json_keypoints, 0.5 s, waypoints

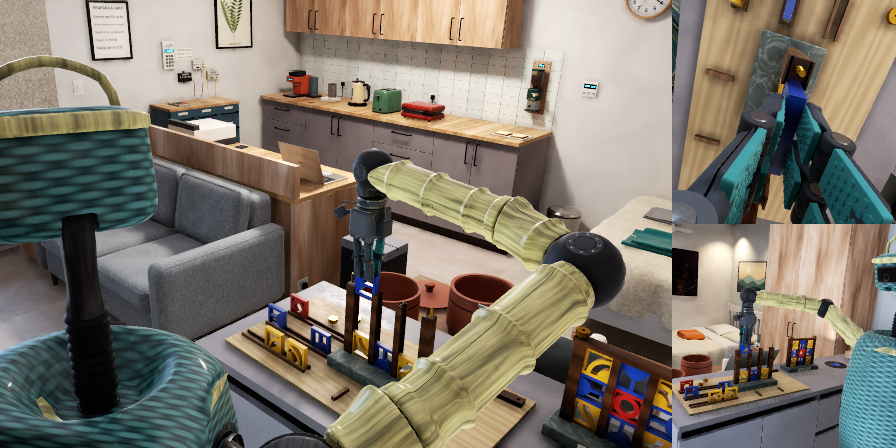R 732 -238 270, 0 0 -100, 83 -56 0, 11. Base. Camera -429 -320 821, 93 12 -36, 15 -99 4
{"arm": {"points": [732.7, -238.5, 389.9, 719.4, -229.3, 270.0, 745.3, -246.9, 269.8]}, "base": [0.0, 0.0, 0.000]}

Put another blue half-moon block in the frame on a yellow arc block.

{"arm": {"points": [732.5, -239.4, 377.6, 723.7, -233.3, 257.7, 740.2, -244.6, 257.6]}, "base": [0.1, 0.0, 0.000]}
